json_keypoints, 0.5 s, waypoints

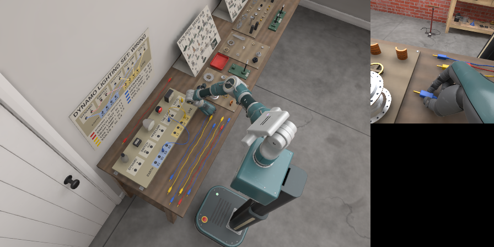R 410 -436 -15, -8 -47 -88, -99 17 0, 0, tips 16 35 124, 16 58 125, 6 44 70, -10 40 62, -21 39 56. Base. Camera 161 444 1482, 21 -41 -89, -87 -49 2
{"arm": {"points": [419.6, -379.5, 90.6, 419.8, -437.3, -15.1, 399.7, -433.9, -15.0], "thumb": [15.5, 35.3, 124.4], "index": [15.8, 57.6, 125.4], "middle": [6.4, 43.7, 70.4], "ring": [-9.5, 40.4, 62.2], "little": [-20.5, 39.1, 56.4]}, "base": [0.0, 0.0, 0.000]}

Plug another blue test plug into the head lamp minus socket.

{"arm": {"points": [420.7, -375.6, 103.0, 421.1, -432.3, -3.2, 401.0, -428.7, -3.3], "thumb": [15.7, 41.3, 122.5], "index": [16.5, 51.1, 123.4], "middle": [6.5, 43.8, 66.4], "ring": [-10.4, 41.3, 58.9], "little": [-21.0, 40.2, 53.5]}}
